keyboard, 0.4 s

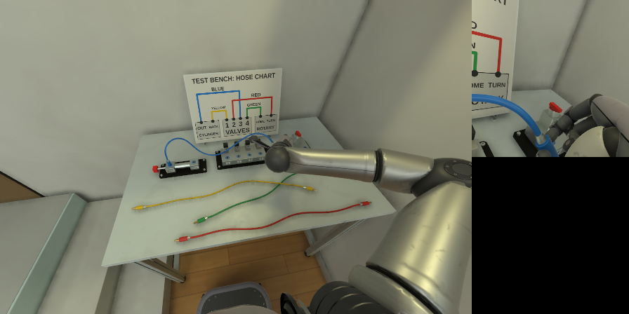R 147 440 450, -16 82 55, 75 -26 60, 3, tips 13 27 90, 15 47 93, 6 38 53, -9 36 47. Base. Camera 582, 0 74 67, 100 0 0

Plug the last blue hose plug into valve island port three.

> a24 f11 w5 i9 e8 j12 x3
